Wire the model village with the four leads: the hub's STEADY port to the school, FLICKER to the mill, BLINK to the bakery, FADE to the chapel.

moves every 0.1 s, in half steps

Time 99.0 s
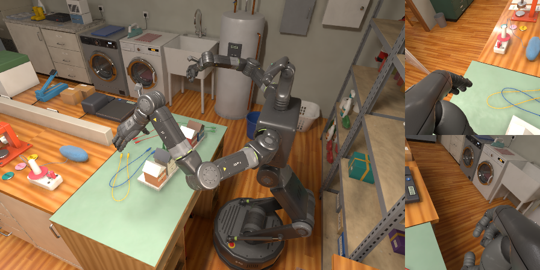C539 R481678608464593492468495595016t517525606i517567607m506544574r490540566l479539559e581653611 L437650423497591541588483544096t515512623i521394624m504394625r487393622l472396602e507655384

R496574573488544517500t500499500i500498500 L509532393523448493500
R498562562489536515500t501503500 L513532395521450493500
R500542543494526510500 L517532396519450494500
R500524527497516507500t500503499i500498499 L522532397519450494500
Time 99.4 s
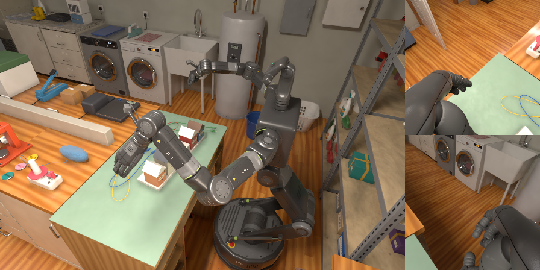C539 R480689619455589495489500599014t517526606i517566608m506543574r490540566l479539559e582660612 L438656405487586550570472566096t515512623i521394624m504394625r487393622l472396602e516661373

R501510512498508502500t501508497i502492496m500500498r500500498l500501498 L526532398520450496500
R503502503t500502500i500501500m500501500r500500501l500501500 L530532399520450496500
Ri499502501r500500501l500500501 L535532402520448496500
L539532403520450496500
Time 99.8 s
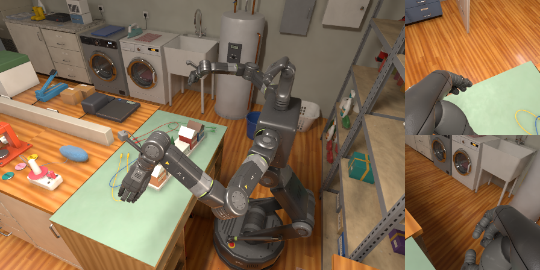C539 R480690621454589496492500600010t517529606i518565607m506544574r490540566l479539560e581660612 L444664382468578554537458582096t515512623i521394624m504394625r487393622l472396602e528664363

L544530404518450498500
L549528407518450498500
L555522408518448498500
L559516409518448498500
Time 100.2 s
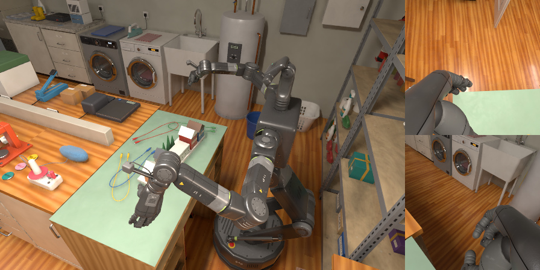C539 R480690620454589496492500600011t517528606i517565607m506544574r490540566l479539560e581660612 L453670362451571550507446584096t515512623i521394624m504394625r487393622l472396602e543664356

L564510412518448498500
L565508416516450498500
L561506425514454499500
L550504439512462497500e537508494
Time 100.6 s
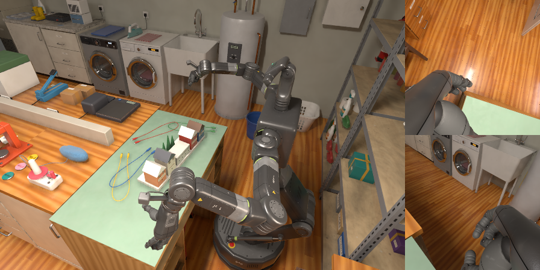C539 R480690620454589496492500600011t517528606i517565607m506544574r490540566l479539560e581660612 L465671345436567538479437575096t515512623i521394624m504394625r487393622l472396602e556664353

L535502457508474498500
L519500475504486499500
L508498492502494500500
hold
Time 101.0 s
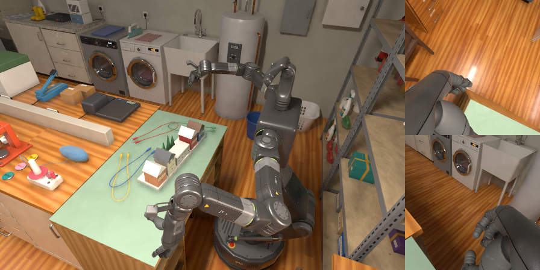C539 R480690620454589496492500600011t517528606i517565607m506544574r490540566l479539560e581660612 L468672340433566534471435570096t515512623i521394624m504394625r487393622l472396602e559665352

hold
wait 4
R501498504 L501494504
hold
hold
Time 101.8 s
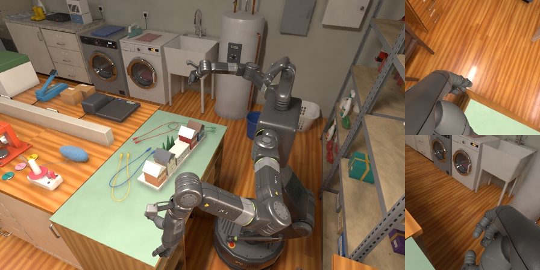C539 R480690621454589496492500600011t517528606i517565607m506544574r490540566l479539560e581660612 L468671340433566534472435570096t515512623i521394624m504394625r487393622l472396602e559665352

hold
B500500502
B501500511
L500498502 B502500525
B503499539
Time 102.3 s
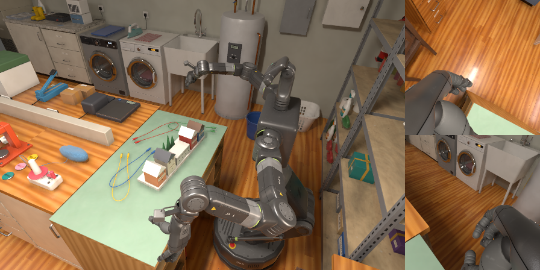C539 R476690617454589495489500599011t517528606i517565607m506544574r490540566l479539560e577660612 L472671336432566532469435569096t515512623i521394624m504394625r487393622l472396602e563665351

B503499552
B504499563
B505499571
B505499575
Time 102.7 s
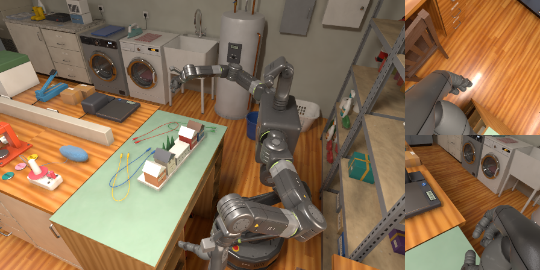C539 R450690591456589486470500595011t517528606i517565607m506544574r490540566l479539560e554660608 L503672315427566518456435562096t515512623i521394624m504394625r487393622l472396602e585665349

B505499576
B505499574
B505499569
B504499561
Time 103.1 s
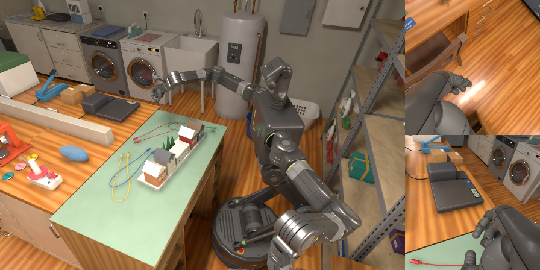C539 R429690560460589477450500587011t517528606i517565607m506544574r490540566l479539560e526660597 L538672301425566502444435551096t515512623i521394624m504394625r487393622l472396602e612665350

B504499550
B503500537
B502500522
hold
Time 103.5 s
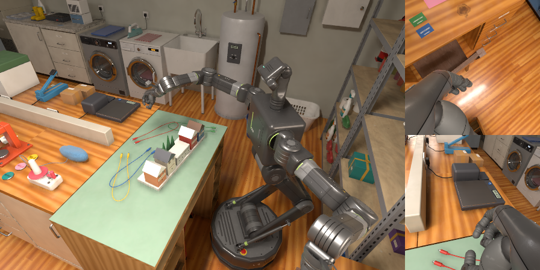C539 R421690544462589473442500582011t517528606i517565607m506544574r490540566l479539560e513660589 L555672296425566495440435546096t515512623i521394624m504394625r487393622l472396602e626665354

hold
hold
hold
hold
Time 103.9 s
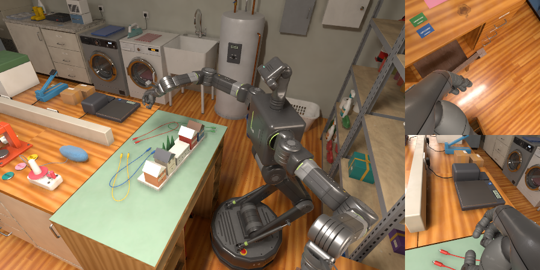C539 R421690544462589473443500582011t517528606i517565607m506544574r490540566l479539560e513660589 L554671297425566495440435546096t515512623i521394624m504394625r487393622l472396602e626665354

R497506503 L496500509498506498500
R492516502 L490504519495516497500
R484536504 L483508535490530492500
R475552506 L476512548485544489500
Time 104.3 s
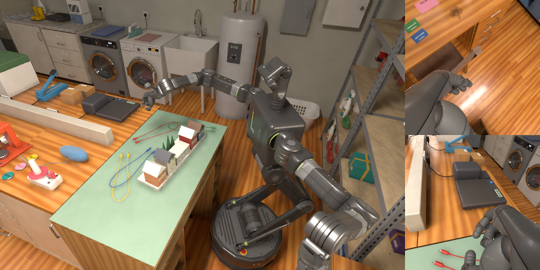C539 R419694544462589473442500582011t517528606i517565607m506544574r490540566l479539560e512662588 L552673301427569503445439557096t515512623i521394624m504394625r487393622l472396602e628665355

R467572508 L469516562481554488500
R461582507 L466518567480560486500
R458590505 L465520570478564486500
R458590505498502502500 L463518570478564486500
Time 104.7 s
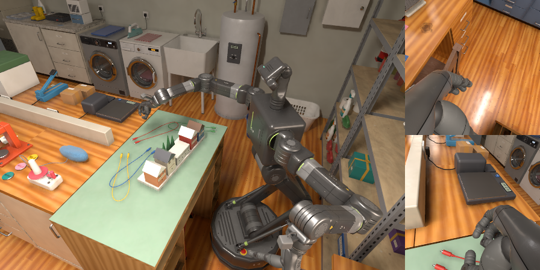C539 R413709545463589473442500582011t517528606i517565607m506544574r490540566l479539560e509668585 L547677314437576519466452581096t515512623i521394624m504394625r487393622l472396602e631665356

R460590505 L465516572478564486500
R461588507 L463514574477564489500e500508500
R464576506 L463510574476564495500
R473562506 L463504574478564501500
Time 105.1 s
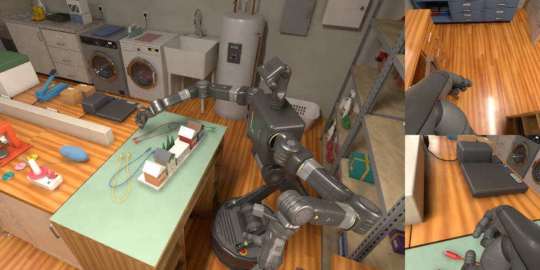C539 R404728546462588473443500582011t517528606i517565607m506544574r490540566l479539560e506676578 L539681330456584531509470595096t515512623i521394624m504394625r487393622l472396602e632666357

R482542504 L465500573477562505500
R488526503 L467498573475562508500
L468496575475564508500
R498502502 L467496573477562507500
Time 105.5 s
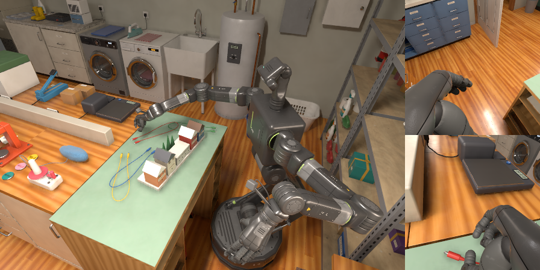C539 R402733546462588473443500582011t517528606i517565607m506544574r490540566l479539560e504679574 L533681345467588533551487585096t515512623i521394624m504394625r487393622l472396602e634667357

L468496569479558507500e490514494
L473496562481552506500
R500498502 L480496546485538505500
L486500530491524504500
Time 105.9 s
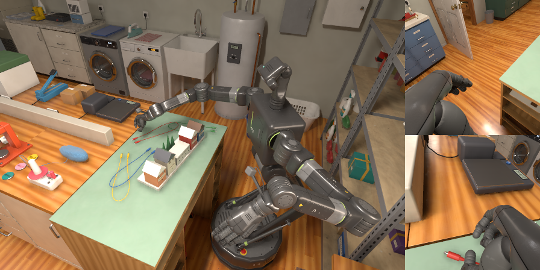C539 R402733546461588473443500582011t517528606i517565607m506544574r490540566l479539560e505679574 L528681356474591531576499565096t515512623i521394624m504394625r487393622l472396602e632669356

L493498516497512503500
hold
hold
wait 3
L502498502
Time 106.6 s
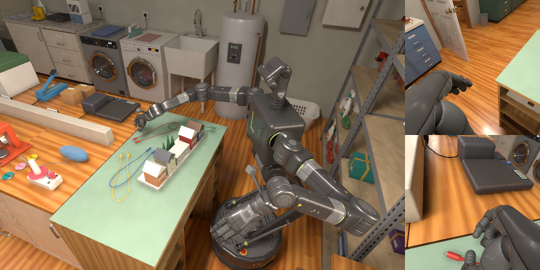C539 R402733547461588473443500582011t517528606i517565607m506544574r490540566l479539560e505679575 L527681357474591532578500563096t515512623i521394624m504394625r487393622l472396602e631669356

hold
hold
hold
R496508499
R492518494
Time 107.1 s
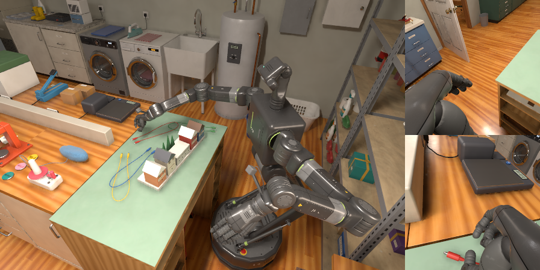C539 R402733547461588473443500582011t517528606i517565607m506544574r490540566l479539560e504679574 L527681357474591532578500563096t515512623i521394624m504394625r487393622l472396602e632669356

R487532489
R484540485
R484544485
R485540487
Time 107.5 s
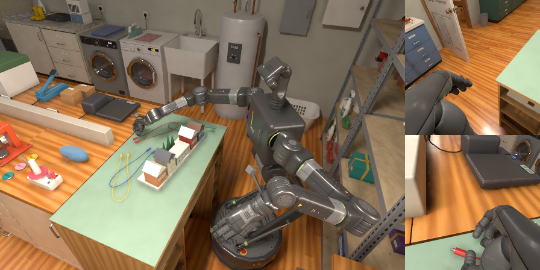C539 R399740544462588473443500582011t517528606i517565607m506544574r490540566l479539560e502683568 L527681357474591532578500563096t515512623i521394624m504394625r487393622l472396602e632669356

R490534492
R495526497
R498522502
R499518504500498500500
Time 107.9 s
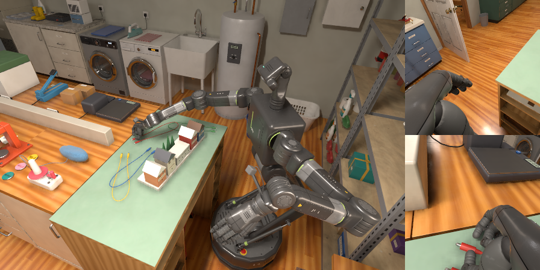C539 R397747542462588473443500582011t517528606i517565607m506544574r490540566l479539560e502686563 L527681357474591532578500563096t515512623i521394624m504394625r487393622l472396602e632669356

R496512509
R493508514500500500500
R491512516
R491514514
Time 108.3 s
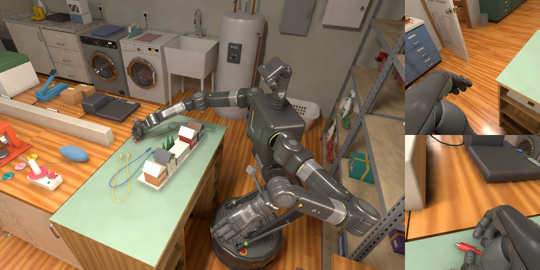C539 R396749544462588473443500582011t518528606i517565607m506544574r490540566l479539560e501687561 L528681357474591532578500563096t515512623i521394624m504394625r487393622l472396602e632669356

R492514510
R494508510
Ri500501501
Rt500500501
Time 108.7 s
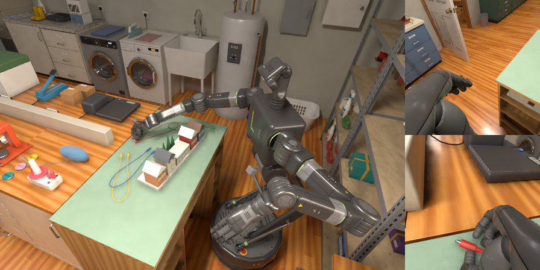C539 R395750545462588473442500582011t518528606i518565607m506544574r490540566l479539560e501688559 L528681357474591532578500563096t515512623i521394624m504394625r487393622l472396602e632669356

hold
Rt499500501
Ri499502501
R499508504
R499506504t499505500i500496500
R499502504
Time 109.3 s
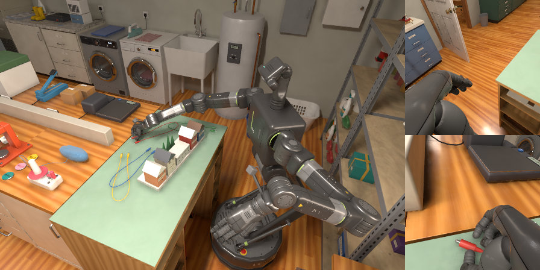C539 R395750546461588473442500582011t518528606i518565607m506544574r490540566l479539560e501688559 L528681357474591532578500563096t515512623i521394624m504394625r487393622l472396602e632669356

Ri500495500
Ri501495500
Rt500502500i501495500
Ri501495500
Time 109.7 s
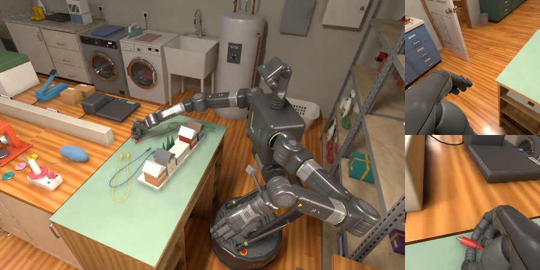C539 R394750546462588473443500582004t518533606i518559608m506544574r490540566l479539560e501688559 L527681357474591532578500563096t515512623i521394624m504394625r487393622l472396602e632669356

Ri499500500
Rt500502498i500497498m500500499r500500499l500500499
Rt500507496i501493496m500500497r500500497l500500497
Rt501510494i502490494l501500497
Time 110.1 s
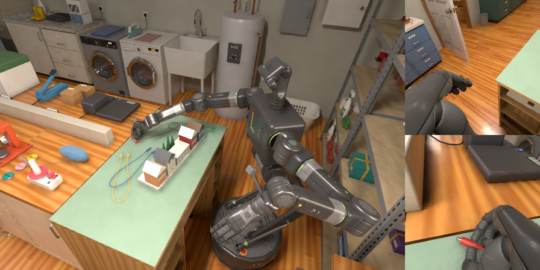C539 R394750546462588473443500582002t518534606i519557607m506544574r490540566l479539559e501688559 L527681357474591532578500563096t515512623i521394624m504394625r487393622l472396602e632669356

R502498502t500506497i501494497m500500497r500500497
R502496502t500506498i501494498m500500497r500500497l501501497
R500490502t500504499i501495498m500500497r500500497
R498484502i501495498m500500497r500500497l500500498
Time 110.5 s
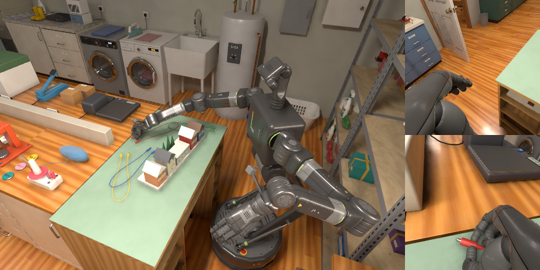C539 R395750546462588473443500582000t517535606i519556607m507544569r490540561l479540555e501688560 L527681357474591532578500563096t515512623i521394624m504394625r487393622l472396602e632669356

R500474502m500500497r500500497l500500498
R500466502m500500497l500500498
R500464502m500500497r500501497l500501498
R500470502
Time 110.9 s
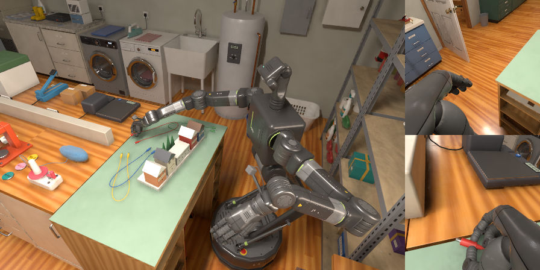C539 R394744546462588473443500582001t517535606i519556608m507544565r491540558l479540553e501685562 L527681357474591532578500563096t515512623i521394624m504394625r487393622l472396602e632669356

R500482502m500501497l500501499
R500490502r499501499l500501499
hold
hold
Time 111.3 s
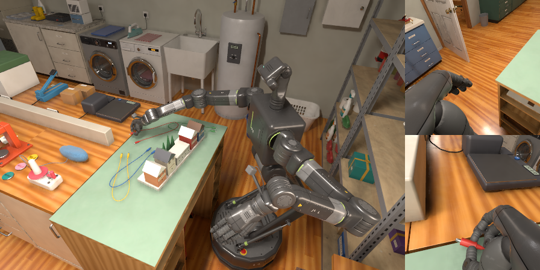C539 R395742546462588473443500582001t517535606i519556608m507545563r490541556l478542551e501684563 L527681357474591532578500563096t515512623i521394624m504394625r487393622l472396602e632669356

Rr500502499
R500498502t501505498i501494497
R503490503t501508496i501491495m500500501r500501500
R505478505498500502500t502509496i502491495
R510458508497500505500t501510496i502490495
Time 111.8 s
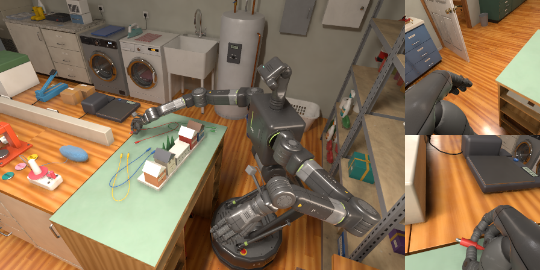C539 R395740546461588473443500582001t518535606i519556607m507545563r490543556l478542551e501683565 L527681357474591532578500563096t515512623i521394624m504394625r487393622l472396602e632669356

R514442509495500505500m500500499
R517424511494500508500m500500499
R519414512494500508500t502511494i502489493
R520410514494500508500r500501499
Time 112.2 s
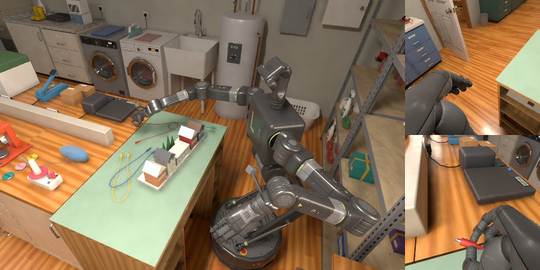C539 R398726548457585470443500582001t518535606i519556608m507545563r490543556l478542551e504677575 L527681357474591532578500563096t515512623i521394624m504394625r487393622l472396602e632669356

R521408512494500508500t502513493i502487492
R521410512494498508500t502516492i502485490
R521410512494498508500t502518490i502483488
R526410517492500510500t502517490
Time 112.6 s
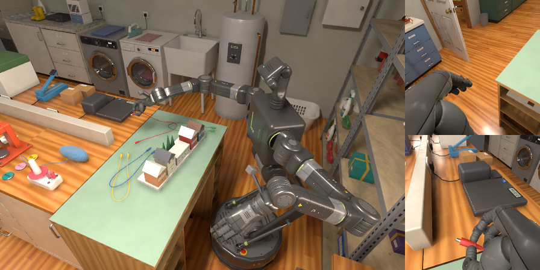C539 R402707550452581466442500582000t518535606i519556608m507545563r490543556l478542551e509670584 L527681357474591532578500563096t515512623i521394624m504394625r487393622l472396602e632669356

R533410519490500510500t502512494i502487492m500500499l500501499
R543406525489500513500t502510495i502490494
R549406528489500515500t502512494i502488492
R554404531488500517500t502514492i502486490m500500501
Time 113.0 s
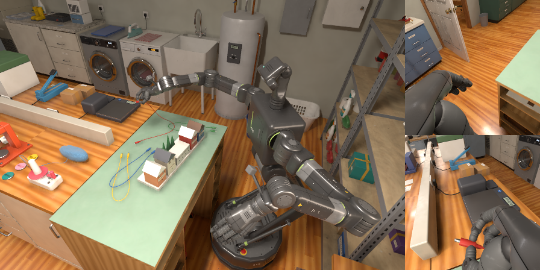C539 R411686555444572460443500582000t518535606i520556608m507545562r490543555l478543550e517665594 L527681357474591532578500563096t515512623i521394624m504394625r487393622l472396602e632669356

R556406530486500518500t502516490i501484488l500499500
R558406530486498518500t503518489i504482487
R558406530486498518500t503520488i505481486
R557406532488500517500t503521487i505480485
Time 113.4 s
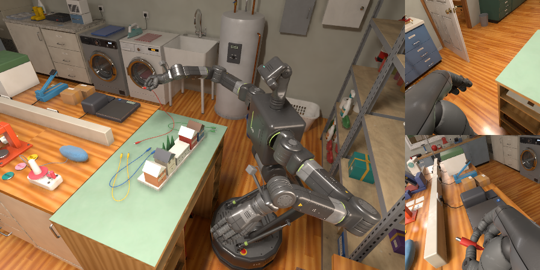C539 R423667560435560454443501582000t518535606i519556608m507545563r490543555l478542550e528663605 L528681357474591532578500563096t515512623i521394624m504394625r487393622l472396602e632669356

R556408530488500517500
R556406530486500518500t502519488i504481486
R554408531486500518500t502516491i504484489
R554406531486500518500t502512494i503487492m500500499l501501500
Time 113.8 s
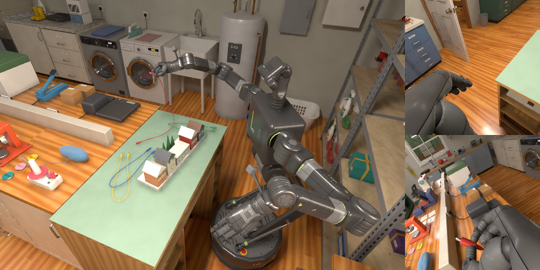C539 R434647566428547449443501582000t518535606i519556608m507545563r490543555l478542550e538661611 L528681357474591532578500563096t515512623i521394624m504394625r487393622l472396602e632669356

R554406529488498517500t501509495i502490493e546486520
R551404527488498517500
R551404527488500519500
R549404528486500518500
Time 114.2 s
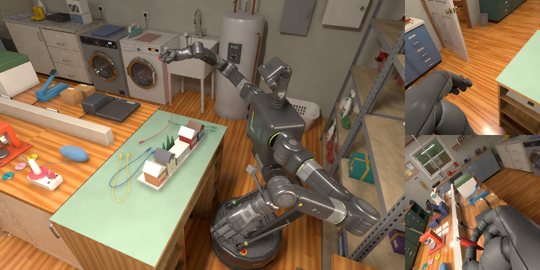C539 R445627572423533445442501582000t518535606i519556608m507545562r490543555l478543550e546659615 L528681357474591532578500563096t515512623i521394624m504394625r487393622l472396602e632669356

R549404526486500518500
R547404526488500517500
R547406526488500517500
R547404526488500517500
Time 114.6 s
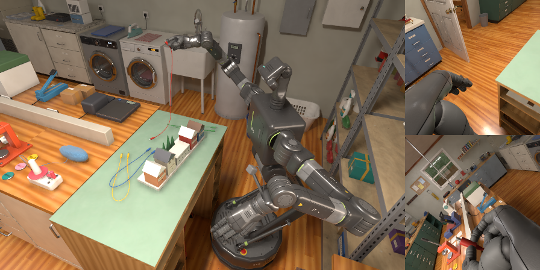C539 R455607577420518443442502581000t518535606i519556608m507545562r490543555l478543550e549658616 L528681357474591532578500563096t515512623i521394624m504394625r487393622l472396602e632669356

R547402526488500517500
R547402524488500517500
R547406524488500517500
R542416521488500517500
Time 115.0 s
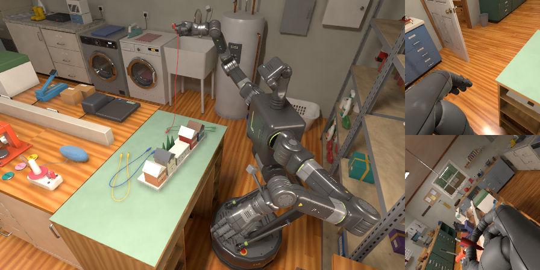C539 R464590582419505442442502581000t518535606i519556608m507545562r490543555l478543550e548655615 L528681357474591532578500563096t515512623i521394624m504394625r487393622l472396602e632669356

R535426519489500515500
R523446513492500510500e499482496
R512466509
R505484503498500502500
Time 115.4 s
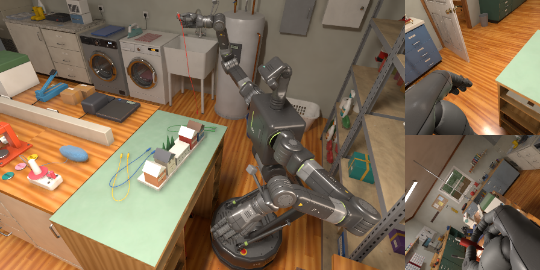C539 R471577585419495442442502581000t518535606i519556608m507545562r490543555l478543550e548651614 L528681357474591532578500563096t515512623i521394624m504394625r487393622l472396602e632669356

hold
hold
hold
hold
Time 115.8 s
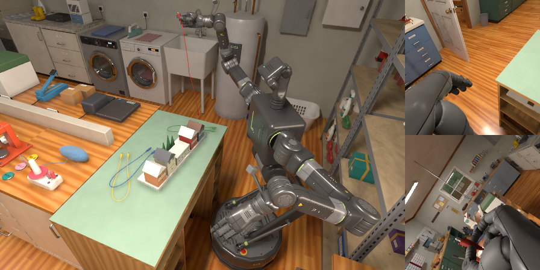C539 R471577585419495442442502581000t518535606i519556608m507545562r490543555l478543550e548651614 L528681357474591532578500563096t515512623i521394624m504394625r487393622l472396602e632669356

hold
R493500497
hold
hold
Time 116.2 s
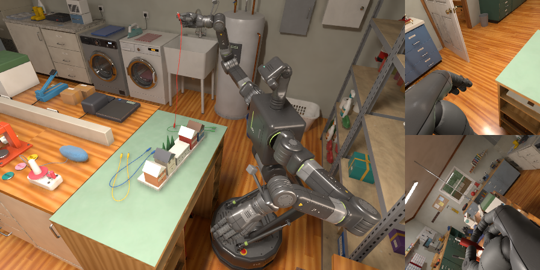C539 R470577584419495442442502581000t518535606i519556608m507545562r490543555l478543550e547651614 L528681357474591532578500563096t515512623i521394624m504394625r487393622l472396602e632669356

hold
hold
hold
hold
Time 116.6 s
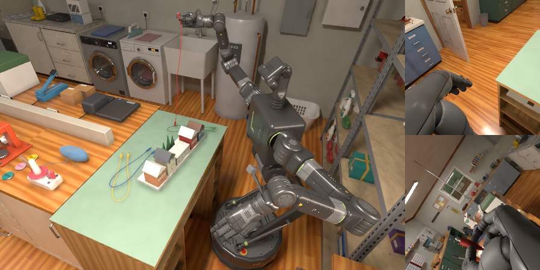C539 R470577584419495442442502581000t518535606i519556608m507545562r490543555l478543550e547651614 L528681357474591532578500563096t515512623i521394624m504394625r487393622l472396602e632669356

hold
hold
hold
hold
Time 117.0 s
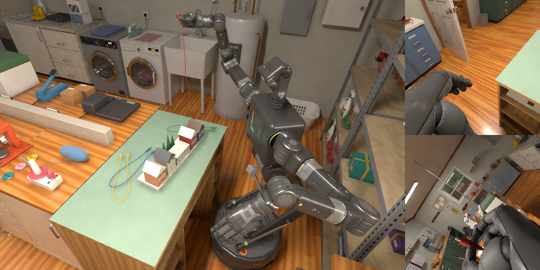C539 R470577584419495442442502581000t518535606i519556608m507545562r490543555l478543550e547651614 L528681357474591532578500563096t515512623i521394624m504394625r487393622l472396602e632669356

hold
hold
hold
hold
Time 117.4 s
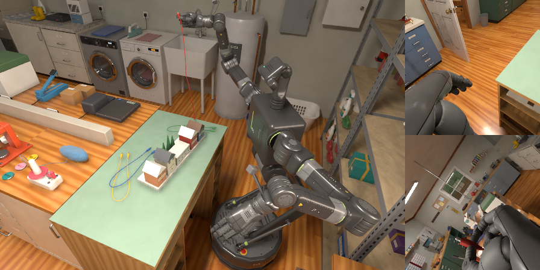C539 R470577584419495442442502581000t518535606i519556608m507545562r490543555l478543550e547651614 L528681357474591532578500563096t515512623i521394624m504394625r487393622l472396602e632669356

hold
hold
hold
hold
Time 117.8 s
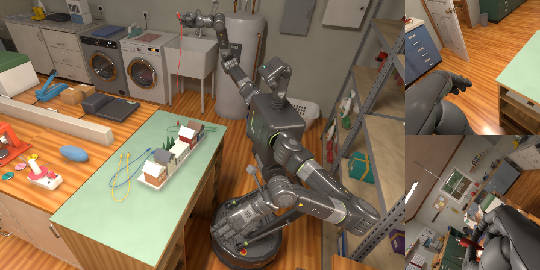C539 R470577584419495442442502581000t518535606i519556608m507545562r490543555l478543550e547651614 L528681357474591532578500563096t515512623i521394624m504394625r487393622l472396602e632669356

hold
hold
hold
hold
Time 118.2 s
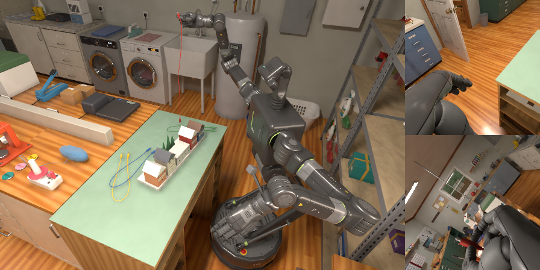C539 R470577584419495442442502581000t518535606i519556608m507545562r490543555l478543550e547651614 L528681357474591532578500563096t515512623i521394624m504394625r487393622l472396602e632669356

hold
hold
hold
hold
